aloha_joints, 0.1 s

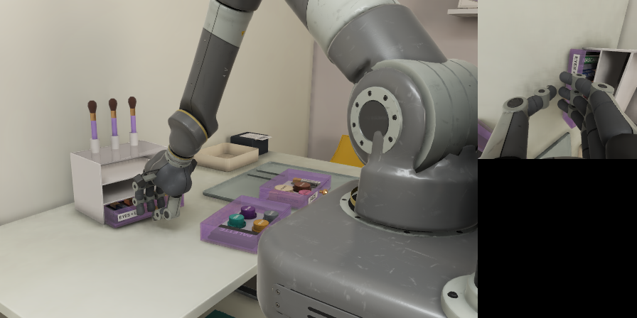R joints 26 47 7 106 -28 -7 17, 702 -196 54, 54 -7 -84, 83 -10 55, 3, tips 0 -14 175, 30 12 178, 0 12 177, -30 12 178. Torso joints 776. Base. Camera -69 484 460, 58 -77 -26, -79 -61 1
[0.445, 0.821, 0.124, 1.852, -0.491, -0.118, 0.294, 0.02, 0.000, -0.014, 0.175, 0.030, 0.012, 0.178, 0.000, 0.012, 0.177, -0.030, 0.012, 0.178, 0.776, 0.000, 0.000, 0.000]

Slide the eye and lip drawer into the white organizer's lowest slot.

[0.429, 0.856, 0.105, 1.835, -0.477, -0.141, 0.297, 0.02, 0.000, -0.015, 0.176, 0.030, 0.012, 0.179, 0.000, 0.012, 0.177, -0.030, 0.012, 0.178, 0.776, 0.000, 0.000, 0.000]
